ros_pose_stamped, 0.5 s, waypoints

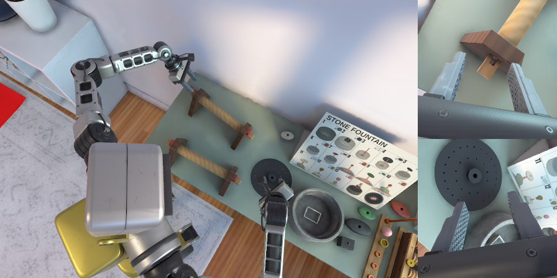R 480 -165 206, 50 28 -82, 83 9 55, 48. L 476 396 145, 35 -44 -83, -76 -65 3, 52. Base. Camera 165 -151 1141, 21 27 -94, 83 -55 3
right_pose: {position: {x: 0.4800, y: -0.1651, z: 0.2056}, orientation: {x: 0.611, y: 0.731, z: 0.282, w: 0.108}}
right_gripper: {position: 0.0480}
left_pose: {position: {x: 0.4755, y: 0.3961, z: 0.1450}, orientation: {x: 0.870, y: -0.395, z: 0.262, w: 0.134}}
left_gripper: {position: 0.0516}
base: {forward: 0.0000, left: 0.0000, turn_left: 0.000}

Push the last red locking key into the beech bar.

right_pose: {position: {x: 0.4801, y: -0.1650, z: 0.2056}, orientation: {x: 0.611, y: 0.731, z: 0.282, w: 0.108}}
left_pose: {position: {x: 0.4800, y: 0.4816, z: 0.0553}, orientation: {x: 0.824, y: -0.479, z: 0.261, w: 0.153}}
